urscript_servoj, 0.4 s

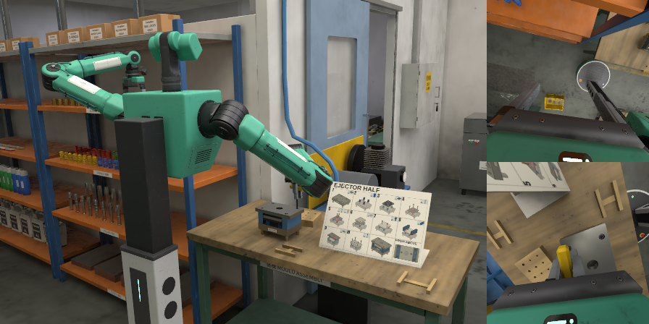R joints 40 35 -49 96 -131 103 149, 575 -243 195, -2 -8 -100, -96 28 0, 16. L joints 42 122 -18 120 125 -100 17, 301 504 642, 0 0 -100, 0 -100 0, 110. Torso joints 867. Base. Camera -1069 -1122 773, 79 57 -22, 58 -82 -4
servoj([0.6994, 0.6125, -0.8540, 1.6749, -2.2851, 1.7920, 2.5987]) # right
rq_move(219) # right
servoj([0.7265, 2.1373, -0.3157, 2.0986, 2.1838, -1.7450, 0.2896]) # left
rq_move(0) # left
set_torso([0.867])
set_base([0.000, 0.000, 0.0000])

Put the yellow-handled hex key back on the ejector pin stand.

servoj([0.7161, 0.6255, -0.8816, 1.6808, -2.2752, 1.7758, 2.4782]) # right
rq_move(255) # right
set_base([0.000, 0.000, -0.0001])
